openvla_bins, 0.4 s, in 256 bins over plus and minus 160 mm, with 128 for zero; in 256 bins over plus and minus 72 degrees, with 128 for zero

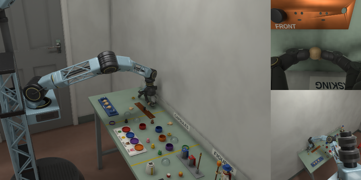R 113 112 2182, 1 86 51, -44 -45 77, 23, tips 0 -26 158, 30 124 157, 0 21 161, -30 121 160. Base. Camera 1138, 2 -88 -47

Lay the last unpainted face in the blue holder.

128 128 128 128 128 128 13 128 128 128 128 122 133 128 126 127 128 122 133 128 128 128
